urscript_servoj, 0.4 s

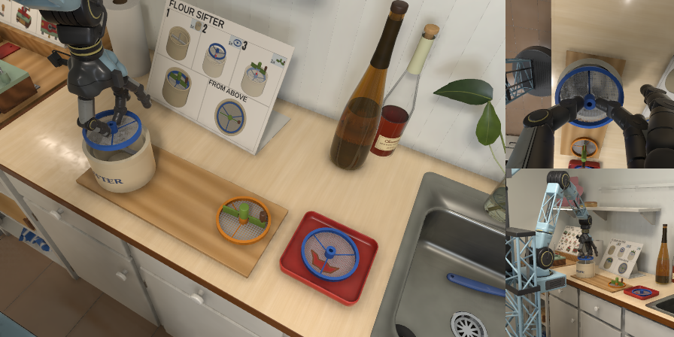R joints -11 17 10 116 -4 48 20, 577 192 180, -1 0 -100, 100 6 -1, 17, tips 0 -21 175, 30 96 176, 0 19 177, -30 96 176. Torso joints 541. Camera 157 -358 770, 59 27 -76, 46 -89 4
servoj([-0.1970, 0.2914, 0.1827, 2.0183, -0.0701, 0.8444, 0.3542])
rq_move(226)
set_thumb([0.000, -0.021, 0.175])
set_index([0.030, 0.096, 0.176])
set_middle([0.000, 0.019, 0.177])
set_ring([-0.030, 0.096, 0.176])
set_torso([0.541])

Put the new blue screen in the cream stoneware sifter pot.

servoj([-0.1726, 0.3050, 0.2128, 2.0389, -0.0939, 0.8019, 0.3762])
rq_move(251)
set_thumb([0.000, -0.016, 0.173])
set_index([0.030, 0.095, 0.176])
set_middle([0.000, 0.008, 0.174])
set_ring([-0.030, 0.095, 0.176])
